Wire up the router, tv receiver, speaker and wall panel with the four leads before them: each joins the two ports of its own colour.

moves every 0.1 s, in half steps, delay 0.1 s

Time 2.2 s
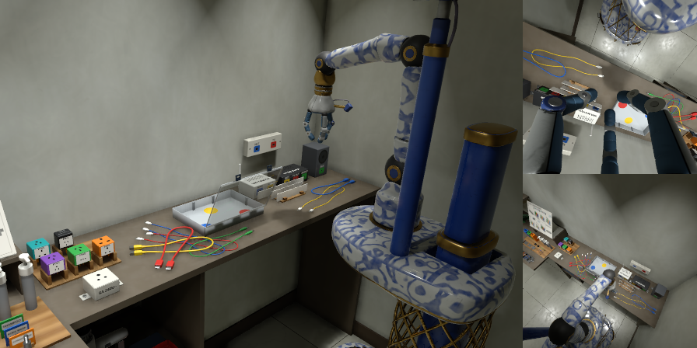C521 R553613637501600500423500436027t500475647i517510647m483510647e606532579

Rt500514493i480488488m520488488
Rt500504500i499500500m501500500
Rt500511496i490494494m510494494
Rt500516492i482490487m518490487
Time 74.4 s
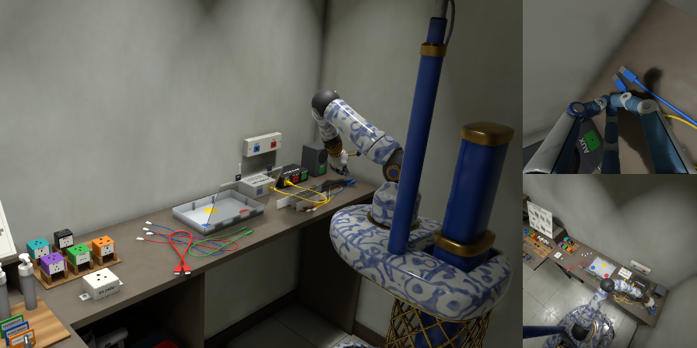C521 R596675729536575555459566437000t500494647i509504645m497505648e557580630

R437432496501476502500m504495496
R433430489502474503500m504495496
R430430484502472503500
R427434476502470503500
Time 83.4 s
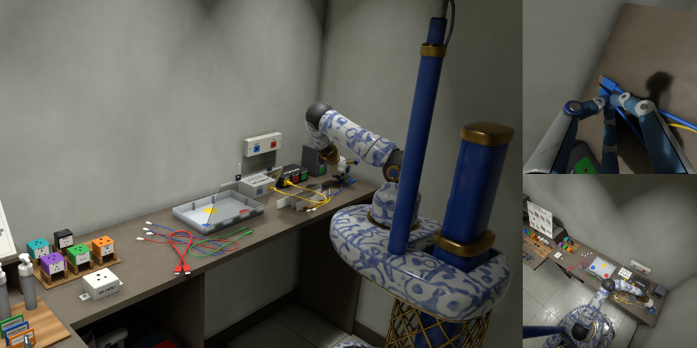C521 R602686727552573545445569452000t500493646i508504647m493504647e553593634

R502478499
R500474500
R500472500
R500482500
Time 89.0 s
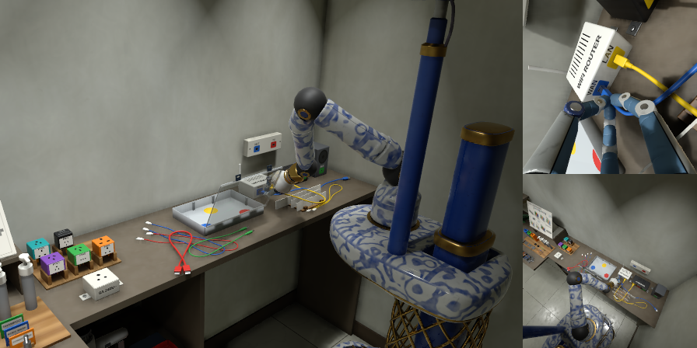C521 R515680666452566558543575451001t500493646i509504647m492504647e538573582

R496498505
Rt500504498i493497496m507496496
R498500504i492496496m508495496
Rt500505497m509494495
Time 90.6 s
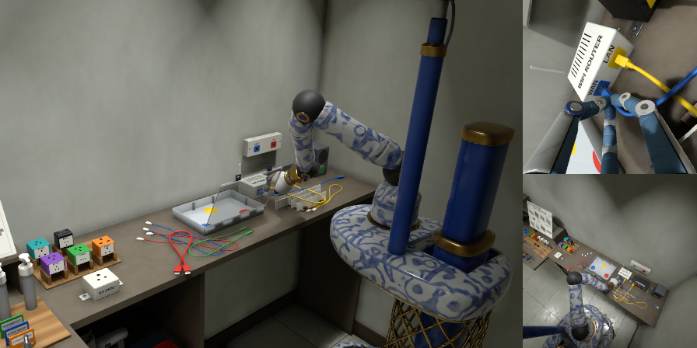C521 R515680666449562560541579454000t500494646i509504647m492505647e535577581

R492502507509500507500
R490500511
R487498513
R487496513
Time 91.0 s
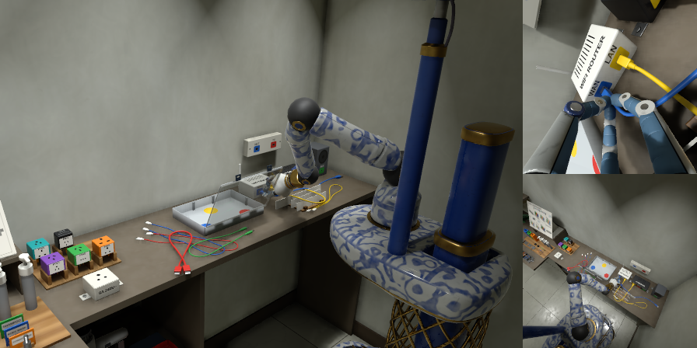C521 R514681667447557562538582457000t500495646i509505647m493505647e533580580

R486498515
R485498518i491494495
R487498517
R487496517
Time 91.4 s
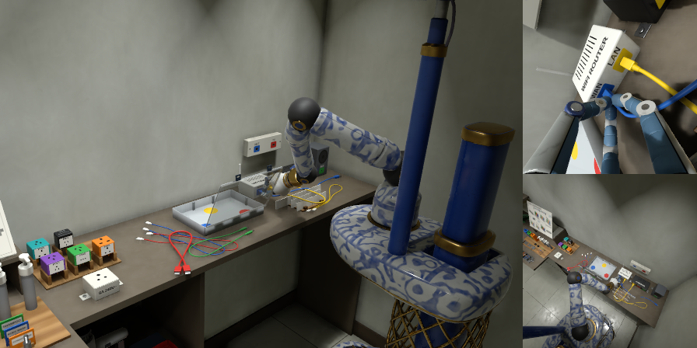C521 R512680668447558562538582457002t500496645i509507647m492507648e534580581

R484496519
R482498520
R481498519
R481500516
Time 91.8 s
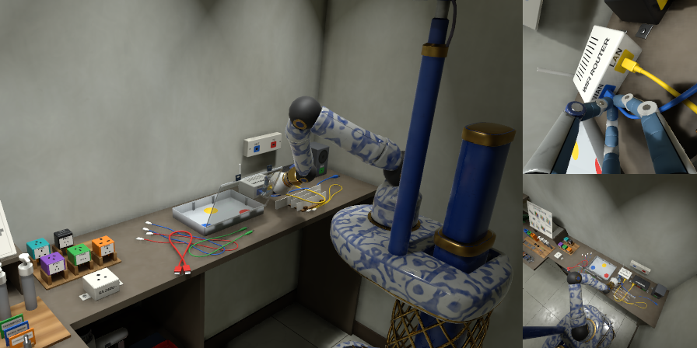C521 R512680669447558562539581456003t500497644i509509648m492510648e534579581

R481500516
hold
hold
hold
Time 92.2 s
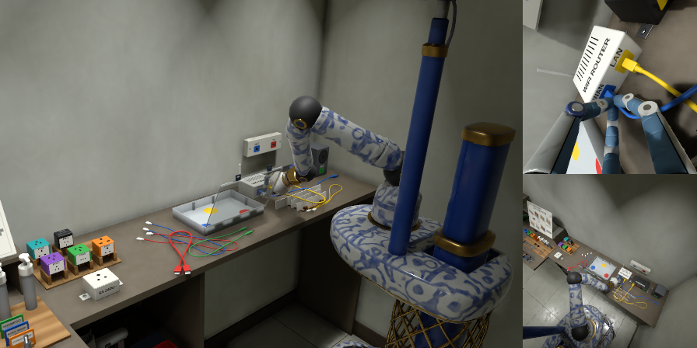C521 R512680669448559562539581456003t500498644i510509648m492510648e534579581

hold
hold
hold
hold
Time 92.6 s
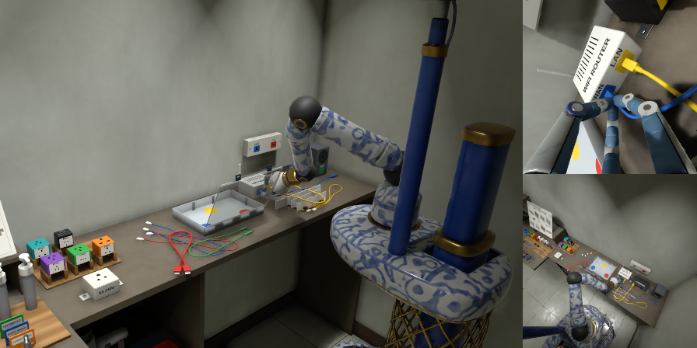C521 R512680669448559562539581456003t500498644i510509648m492510648e534579581

hold
hold
R492502507
R503506498
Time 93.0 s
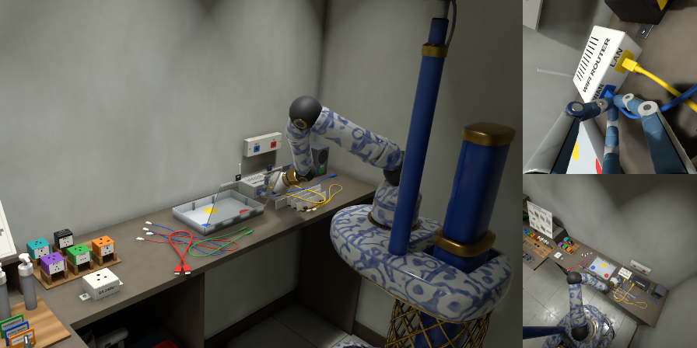C521 R512680668448558562539581456003t500498644i510509648m492510648e534579580

R509506495
R508502493
R509500492t500499500i495497497m505496496
R509500492t500492501i502502499m498501498
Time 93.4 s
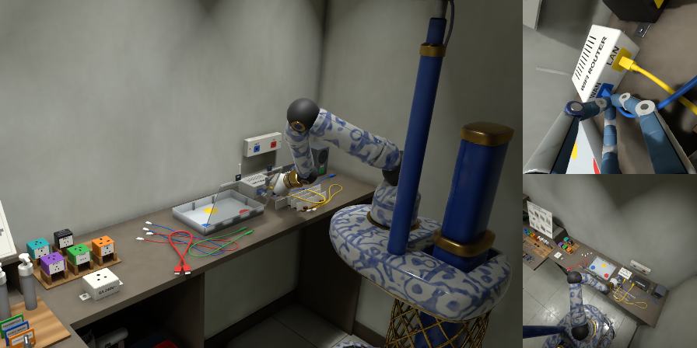C521 R513681668447557563538582457000t500495645i508504647m493505647e533581580

R508500493t500489501i506505499m493504499
R506498494t500489501i507505500m492504500
R508496493i507505501e505490501
R509492492i505504501
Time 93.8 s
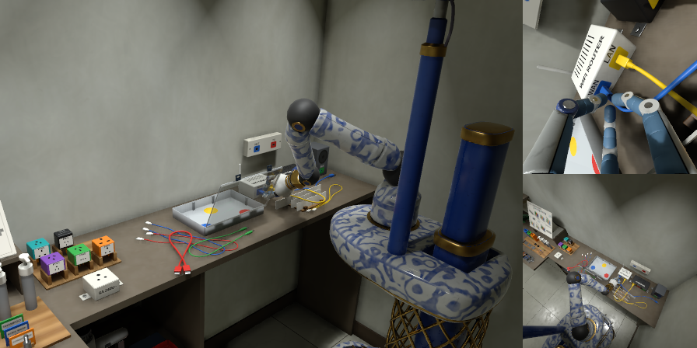C521 R515681666447557563538582458015t500484646i513507646m487508646e534580579

R513486487m499501500
R516482484i502503500
R512488488
Ri499500500
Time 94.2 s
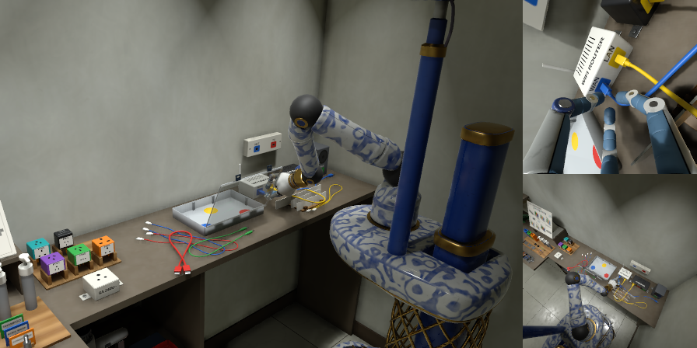C521 R518678663447557563538582457020t500482646i517510646m485509646e535576577

Ri498498500
hold
R502494503500502500500
R517470518497510499500
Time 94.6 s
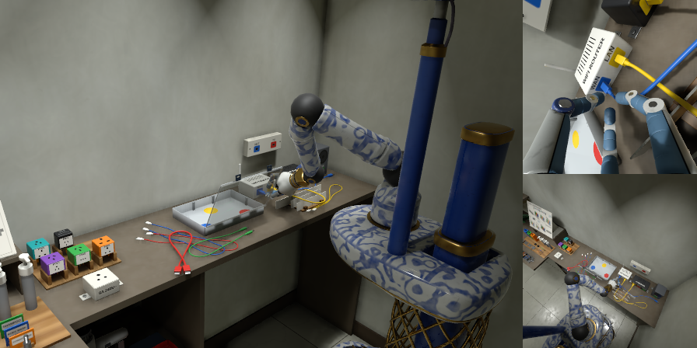C521 R518677663447557563537582457019t500482646i515509646m485509646e536576577

R536446537497520499500
R552448555496528500500
R562464565496530500500
R568474574497532499500
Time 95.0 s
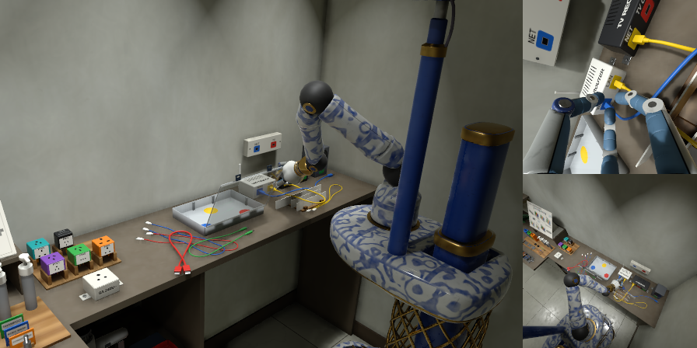C521 R529667674459559570529581449019t500482646i515509646m485509646e542566582

R570480574496534498500
R569486573495534499500
R570492574495536499500
R569496576496536498500
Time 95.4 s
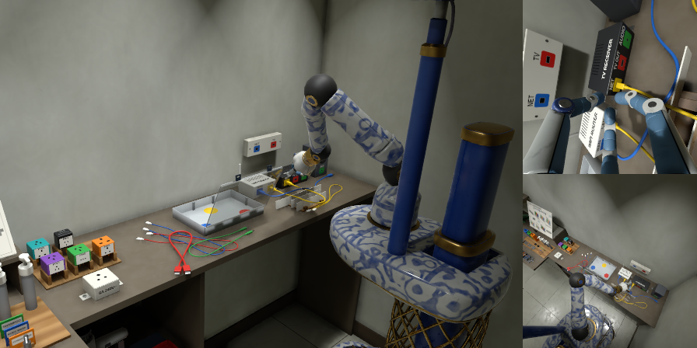C521 R545664691479562576515579440019t500482646i515509646m485509646e545564591

R569498576497536499500e507508551
R569502576497536499500
R570508577495536499500
R568512574495534499500
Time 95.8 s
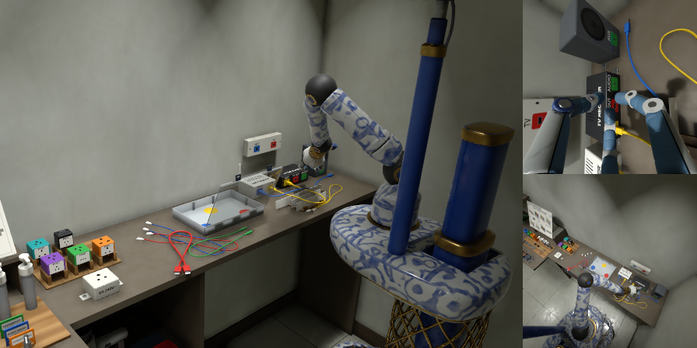C521 R559665706498564577500577436019t500482646i515509646m485509646e547566600

R568516574497532499500
R566524575497530499500
R562532572497526499500
R549542559497518499500
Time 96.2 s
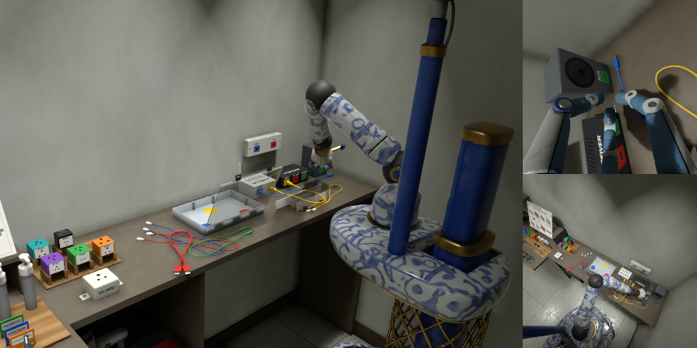C521 R576670724518567572484575436019t500482646i515509646m485509646e550575619

R534546541499510498500
R517530520500504500500
hold
hold
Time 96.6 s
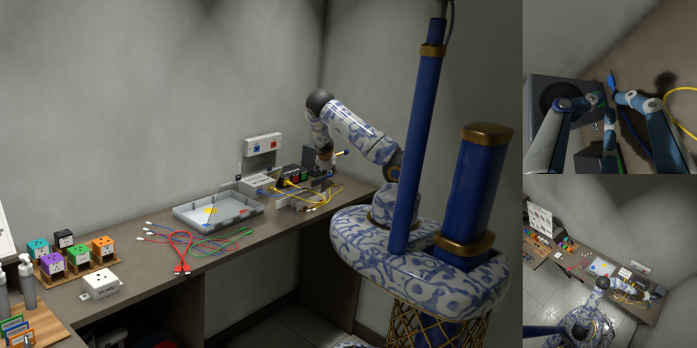C521 R581677730522567571480574436019t500482646i515509646m485509646e551581626

hold
hold
hold
R492512510
R484526519502502499500
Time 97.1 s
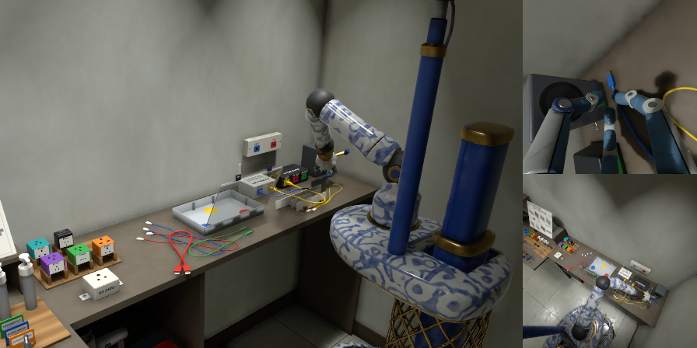C521 R581677730522567571481574436019t500482646i515509646m485509646e551581626

R484530516
R491526508
R498522504
R499518503
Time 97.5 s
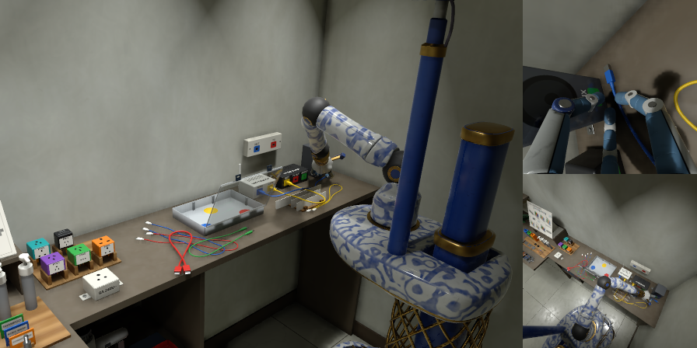C521 R578684733523566571480575436019t500482646i515509646m485509646e549590628

R498510501
R502506499
R512502500
R523500503
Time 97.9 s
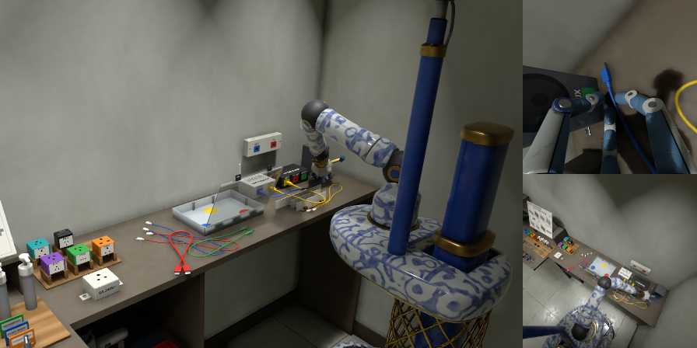C521 R579686733523566571480575437019t500482646i515509646m485509646e549591628

R525500506
R521500511
R518500515
R517502513
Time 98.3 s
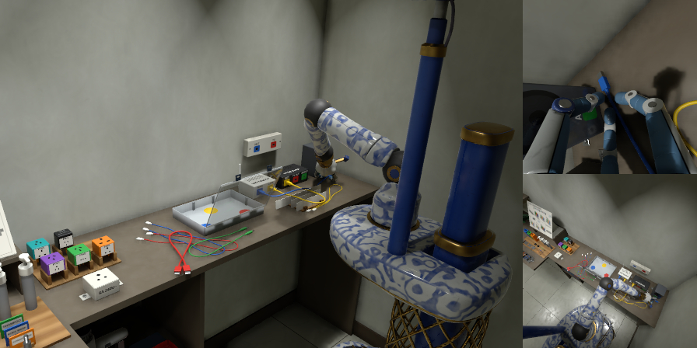C521 R584686736523566571480575437019t500482646i515509646m485509646e552591632

R510504508
R501506502
hold
Ri500502501
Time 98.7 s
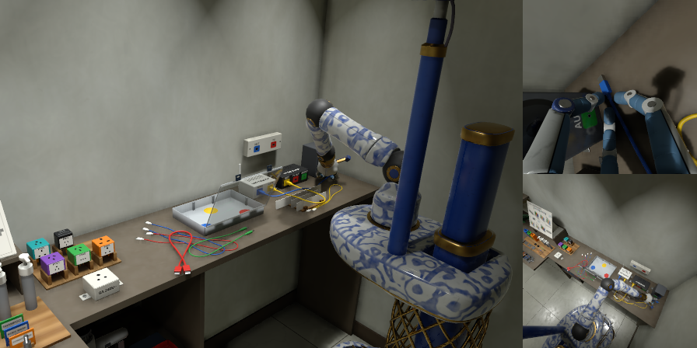C521 R585686736523566571480575437017t500482646i515507646m485507646e552591633

hold
Ri500503501m500502501
R501502502
R502500508i500504501m499503501
R507498515m499503501
R508500516i501504501
R505502513t500502501i499500501m502500501
